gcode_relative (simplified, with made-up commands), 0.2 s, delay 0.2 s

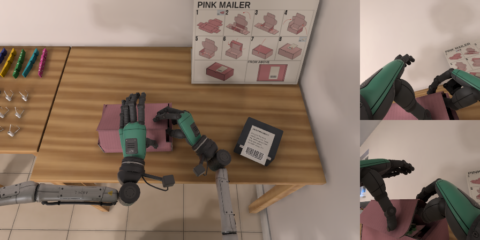R 594 -71 119, 31 91 -27, 64 2 77, 2, tips 14 37 123, 22 53 124, 5 56 124, -10 43 56, -22 42 51. L 577 -52 158, 82 -22 -53, -57 -19 -80, 96, tips 15 35 107, 21 -129 107, 4 -131 108, -13 -131 105, -30 -124 85. Base. Camera 228 -143 781, 49 0 -87, 0 -100 0

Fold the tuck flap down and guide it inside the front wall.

T1 G91 G1 X2.6 Y0.4 Z7.9 A-0.1 B3.3 C0.1 S0.0
T2 G91 G1 X-0.1 Y0.6 Z8.0
T2 M100 (thumb) -0.2 1.2 -0.2
